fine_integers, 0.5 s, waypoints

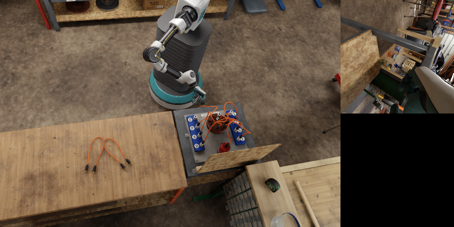R 409 -487 806, 43 -77 -48, 78 58 -23, 16, tips 17 25 106, 17 69 108, 7 43 74, -10 40 66, -21 39 59. Base. Camera 580 -1421 2387, -17 43 -89, 84 54 10
40913,-48674,80621,8437,20033,-7976,1604,1742,2499,10642,1698,6888,10778,664,4319,7367,-968,4028,6616,-2148,3922,5948,0,0,0

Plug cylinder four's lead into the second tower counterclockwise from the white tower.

42257,-51363,79219,8754,20225,-8470,1665,1764,2460,10623,1719,6971,10771,664,4317,7374,-973,4039,6556,-2132,3931,5950,4,-5,0
